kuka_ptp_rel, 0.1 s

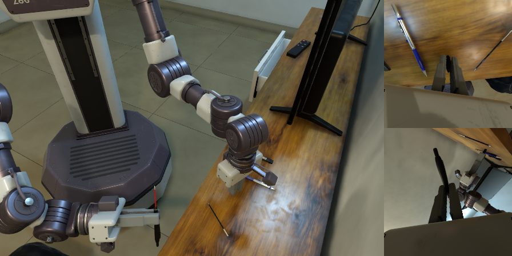R joints 45 -5 -48 16 -48 46 141, 566 158 111, 24 97 0, -80 20 -56, 8. L joints 20 6 23 79 -12 -99 8, 495 367 12, 0 0 -100, 35 -94 0, 11. Torso joints 500. Camera 864 140 664, -68 20 -70, 28 96 0

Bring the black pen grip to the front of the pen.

R: PTP_REL {A1 0.00, A2 0.00, A3 0.11, A4 0.00, A5 -0.10, A6 -0.08, A7 -0.10}
R: GRIP(0.0)
L: PTP_REL {A1 -0.15, A2 0.23, A3 -1.56, A4 0.38, A5 5.17, A6 -0.23, A7 -3.72}
L: GRIP(7.9)
